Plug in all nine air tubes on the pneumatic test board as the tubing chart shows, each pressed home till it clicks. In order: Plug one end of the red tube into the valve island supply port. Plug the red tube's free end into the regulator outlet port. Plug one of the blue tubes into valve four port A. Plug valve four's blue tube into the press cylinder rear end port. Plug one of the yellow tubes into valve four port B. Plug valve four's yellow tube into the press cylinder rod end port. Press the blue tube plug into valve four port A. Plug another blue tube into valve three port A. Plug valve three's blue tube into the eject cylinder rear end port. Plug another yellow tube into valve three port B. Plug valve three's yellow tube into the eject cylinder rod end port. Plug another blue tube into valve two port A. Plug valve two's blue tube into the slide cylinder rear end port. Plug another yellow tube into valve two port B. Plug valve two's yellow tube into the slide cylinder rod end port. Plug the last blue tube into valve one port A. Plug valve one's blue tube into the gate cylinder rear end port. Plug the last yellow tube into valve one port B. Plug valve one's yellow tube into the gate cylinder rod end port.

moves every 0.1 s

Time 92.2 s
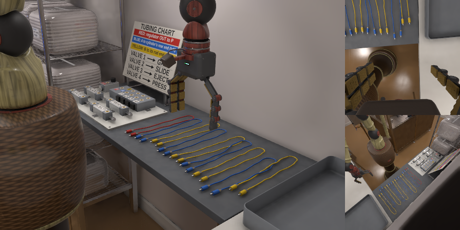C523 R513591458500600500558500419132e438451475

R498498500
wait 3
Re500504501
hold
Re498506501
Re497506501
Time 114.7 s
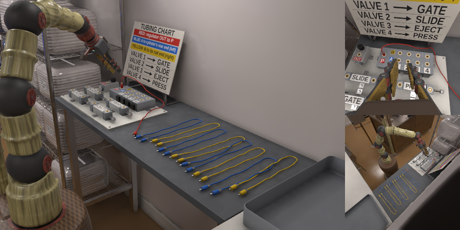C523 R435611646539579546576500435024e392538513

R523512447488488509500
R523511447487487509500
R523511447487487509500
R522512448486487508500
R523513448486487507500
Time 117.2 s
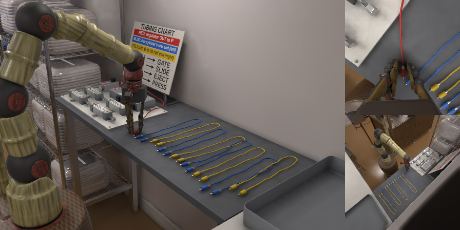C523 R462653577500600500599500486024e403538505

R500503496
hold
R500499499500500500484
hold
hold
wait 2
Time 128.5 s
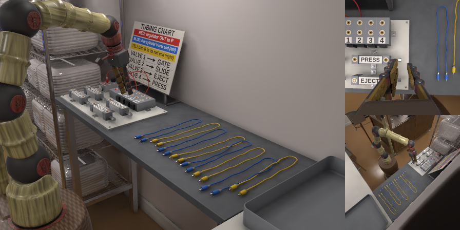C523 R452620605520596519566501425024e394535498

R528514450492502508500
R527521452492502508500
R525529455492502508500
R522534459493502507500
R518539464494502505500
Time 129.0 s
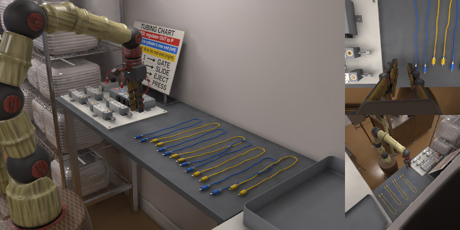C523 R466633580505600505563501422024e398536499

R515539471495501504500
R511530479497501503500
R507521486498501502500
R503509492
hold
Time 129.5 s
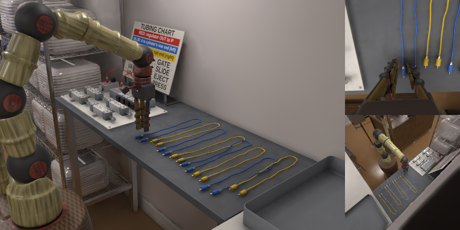C523 R471647570500600500562500421024e403538502

hold
hold
hold
R498505497
R496510495
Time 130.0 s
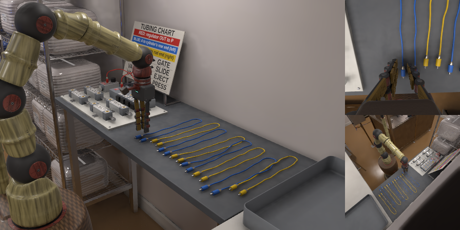C523 R471649570500600500562500421024e403538502

R494515493
R494514494
R496509495
R498502497
hold
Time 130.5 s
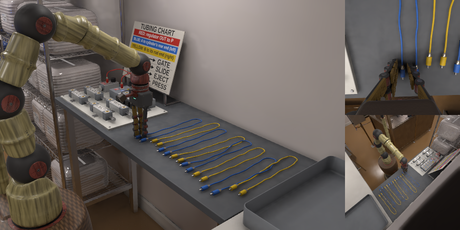C523 R469654568500600500562500421024e403539502

R499498499500500500484
hold
hold
hold
hold
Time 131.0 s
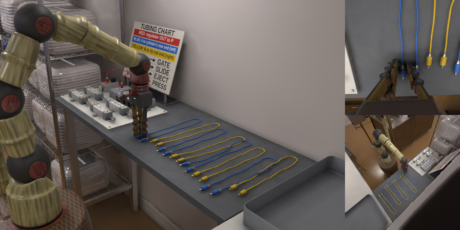C523 R469654568500600500562500421020e403539502

hold
hold
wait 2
R500498499500500500495
hold
hold
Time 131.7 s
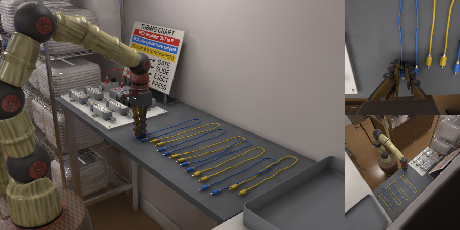C523 R469653569500600500562500421012e403539502

hold
hold
R500499498
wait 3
R499490501501500499500
R499481503502500498500
R499466507503500496500
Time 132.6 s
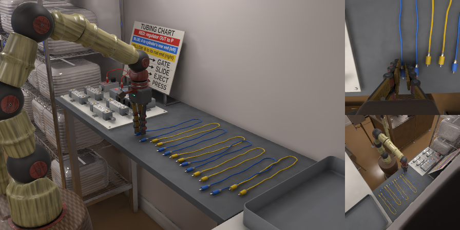C523 R469649569502600501562500421012e401538501

R499457510504500494500
R499449518506500492500
R499449525508500491500
R499453534509500490500
R498460541509500489500
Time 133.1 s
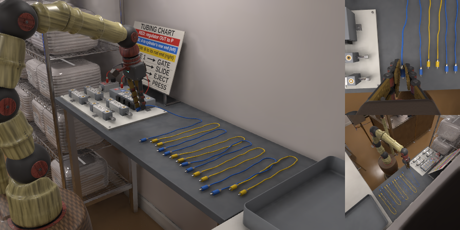C523 R468626582517598513562499421012e394535494

R498467548510500488500
R498474551511500488500
R498477553511499487500
R498479554511499487500
R498479555511499487500
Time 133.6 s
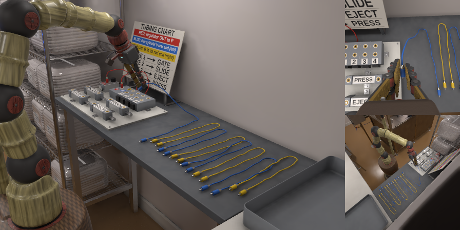C523 R468614609537588528562499421012e394535497

R498482555512500487500
R498489555512500485500
R498499554513499485500
R498517548513499485500
R498533538512499486500
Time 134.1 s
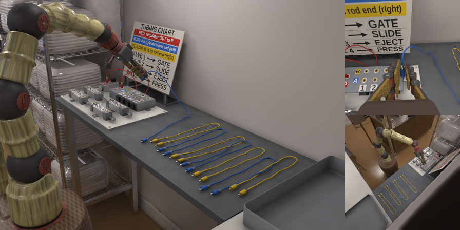C523 R467612634555572542561499421012e396539508

R497545525510499488500
R497545515508499491500
R498537507505499494500
R500525503503499496500
R500512500
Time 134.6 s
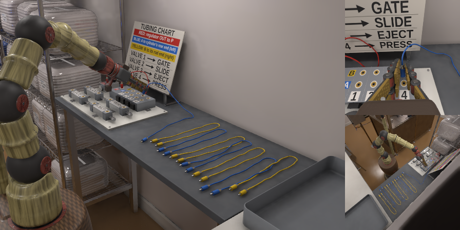C523 R466632643564558550562499422012e396548516

R500504498501500500500
hold
hold
hold
hold
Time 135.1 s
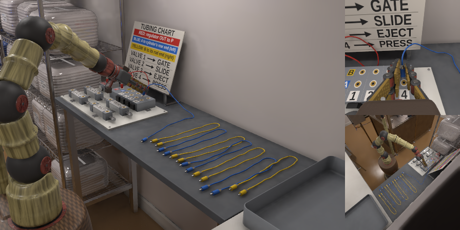C523 R466633643564558551562500421012e397549516

R501504498
R501509498
R500510497
R497506496
R496503495
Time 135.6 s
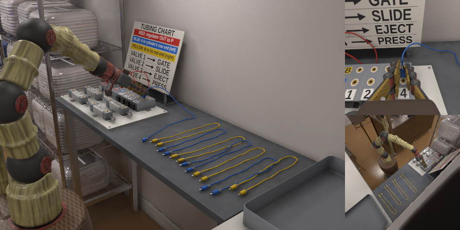C523 R466636642564557551562500421012e397550516

R495504495
R495503495
R494501494499500500500
R493501493
R492501492
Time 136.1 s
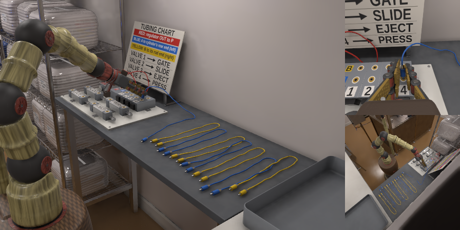C523 R465636641565556551562500421012e396551515

R493502492
R494503493
R497506495
R499509497
R500511497
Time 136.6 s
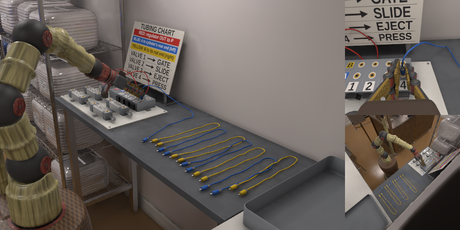C523 R463637639565556551562500421012e395551514

R500512497
R499513497
hold
R499507497
hold
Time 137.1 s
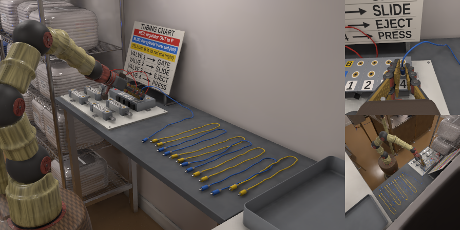C523 R463638639565556551562500421012e395551514

hold
R499503498
R500500498499500501512e501502502
R500499498499500501500e501502501
hold
hold
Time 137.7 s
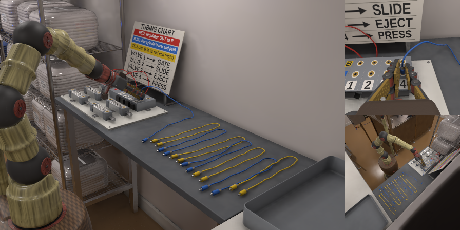C523 R463638639565557551562500421013e395552513

hold
hold
R499498499
R496493496
R492485492
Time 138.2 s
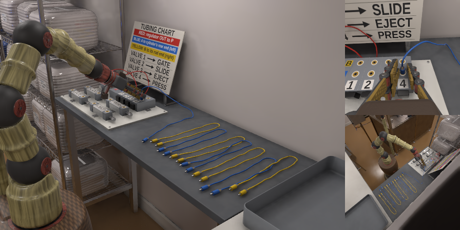C523 R462638639564557550562500421024e395551513

R487471487500500501500
R485461482499500502500
R486452479498500502500
R489449477496500504500
R493451471494499506500
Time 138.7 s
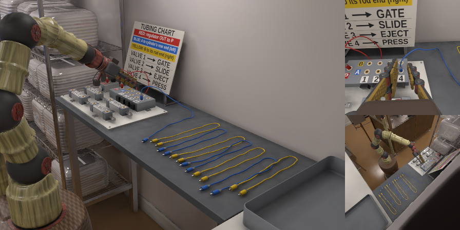C523 R456620630563560549562500422024e391543500

R498458465492497509500
R505475459490495511500
R511492456489493513500
R515508456487492514500
R517513458487492514500
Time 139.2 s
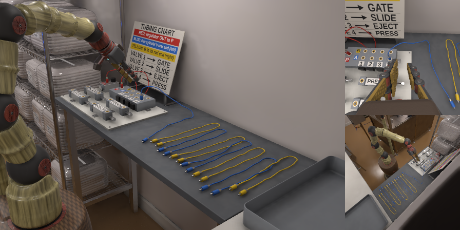C523 R459610611545578543570500428024e388537487

R517516458486492513500
R516516458486491512500
R516516458486491512500
R516518458486492512500
R517523457485492511500
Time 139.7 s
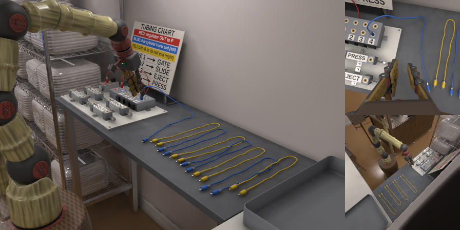C523 R466619591521594528580500440024e390535489

R517528457484492510500
R516535458485492509500
R515540461486493508500
R512542465488494507500
R510539471490495505500
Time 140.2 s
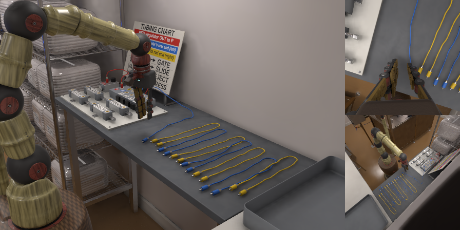C523 R474637572504600507587500451024e400537498

R507531478493496503500
R504521484495498502500
R502510491
hold
hold
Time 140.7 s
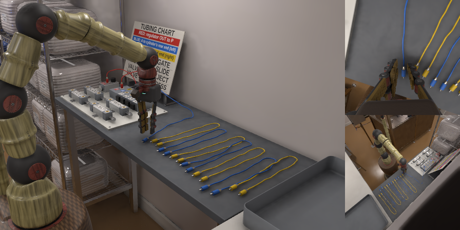C523 R476647566500600500589500454024e404538501

hold
R499501495500502500494
R497504491500504500500
R497508489500505500500
R497510492500504500500
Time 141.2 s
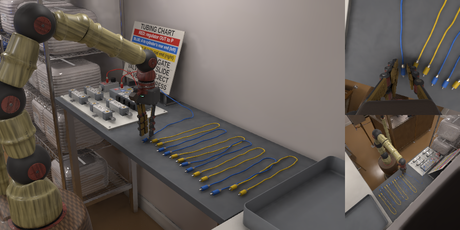C523 R475650563500600500586500449019e403538500

R498512495500502500500
R499511498
R500506498
hold
hold
R500498499500500500490
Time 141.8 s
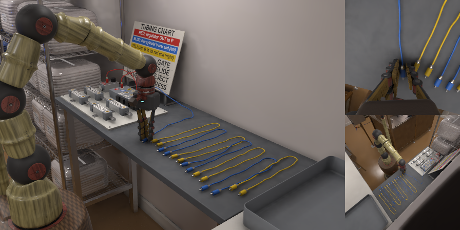C523 R475654562500600500586500448018e404539501

hold
hold
hold
hold
hold
hold
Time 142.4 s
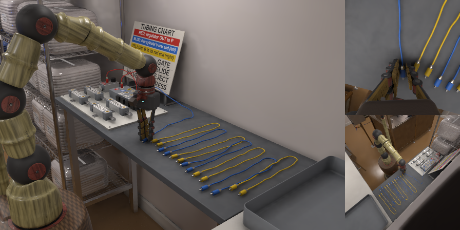C523 R475654562500600500586500448017e404539501

hold
hold
hold
hold
hold
R499491500501500499500
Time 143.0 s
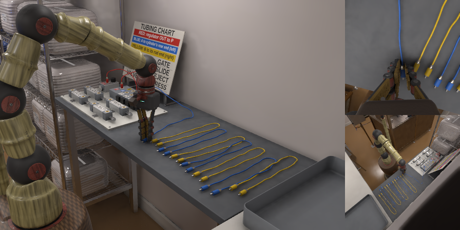C523 R475654562500600500586500448012e404539501

R497481502502500498500
R495466506504501498500
R493456509506501497500
R491450516507502496500
R487450523508502495500
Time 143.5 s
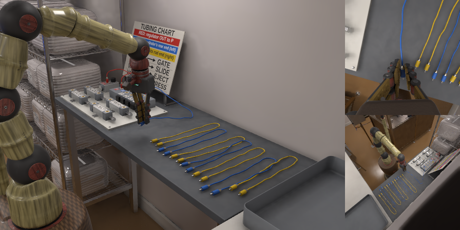C523 R472635568506599508584499446012e396536494

R482455532510502494500
R479462538511502494500
R475472543512502493500
R474478547512502493500
R473483548512502493500
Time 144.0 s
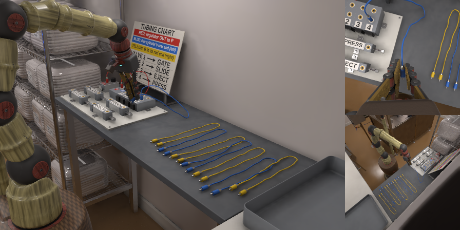C523 R461620589519595525582498443012e389535488

R473484549513502493500
R472484549513502493500
R472484549512502492500
R472485549512502492500
R472486550512502492500
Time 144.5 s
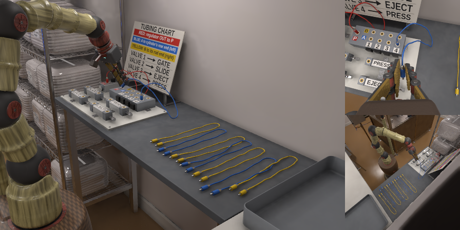C523 R447612614533585541579499439012e389535488

R472486549512502492500
R472488549512502492500
R472497549513502491500
R473509547513502490500
R477525540512502490500
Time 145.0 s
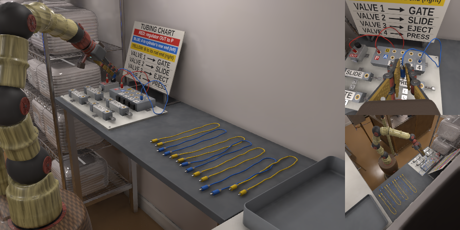C523 R434611639547569555576499435012e390538499

R481539531512502491500
R487547520510501493500
R491547511508500494500
R495537505505500496500
R497526502503500497500
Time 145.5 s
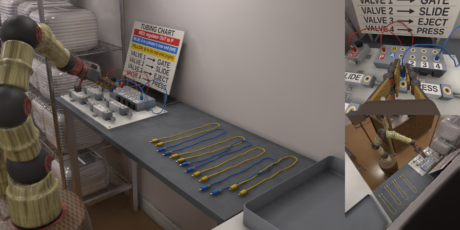C523 R429632648556556562574500433012e389547510

R499513500502500499500
hold
R500499498
hold
hold
hold
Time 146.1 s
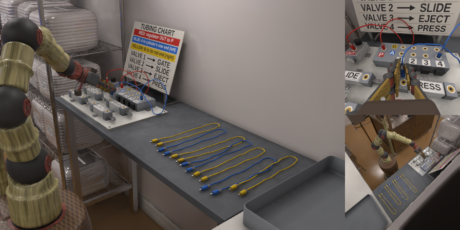C523 R428634648556555562575500433012e389549511

R501504499
R501508499
R500509498
R498505497
R497503495
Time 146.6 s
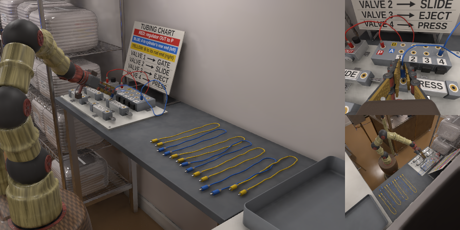C523 R429638648556554563575500433012e389551512

R496504494
R496504493499500500500
R495502493
R494501491
R494502491
